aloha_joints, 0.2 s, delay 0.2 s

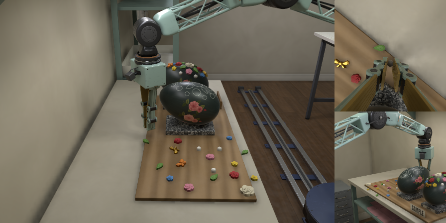R joints -15 67 43 -1 69 -18, 1073 267 928, 1 -1 -100, 54 -84 1, 14. Torso joints 149. Base. Camera 965 1257 1446, 4 -90 -43, -100 -4 -1
[-0.254, 1.172, 0.754, -0.010, 1.204, -0.310, 0.08, 0.149, 0.000, 0.000, 0.000]

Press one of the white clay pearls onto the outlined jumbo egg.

[-0.383, 1.013, 1.002, -0.270, 1.119, -0.044, 0.05, 0.149, 0.000, 0.000, 0.000]
